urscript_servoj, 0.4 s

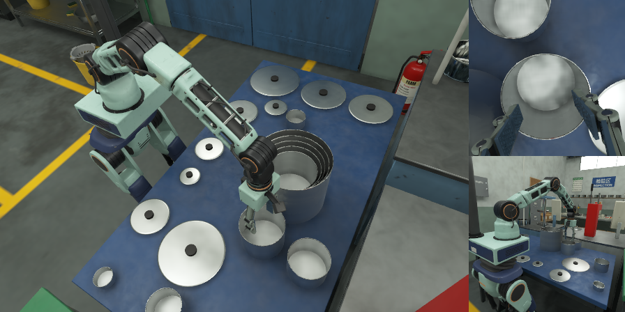R joints 16 56 9 69 -9 56 5, 645 -126 152, 1 -1 -100, -20 -98 1, 74. Torso joints 408. Base. Camera 866 -506 971, -39 51 -77, 85 51 -9
servoj([0.2873, 0.9723, 0.1582, 1.1990, -0.1655, 0.9726, 0.0947])
rq_move(118)
set_torso([0.408])
set_base([0.000, 0.000, 0.0000])

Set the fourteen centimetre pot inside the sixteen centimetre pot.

servoj([0.2778, 1.0467, 0.1450, 1.1967, -0.1681, 0.8994, 0.1077])
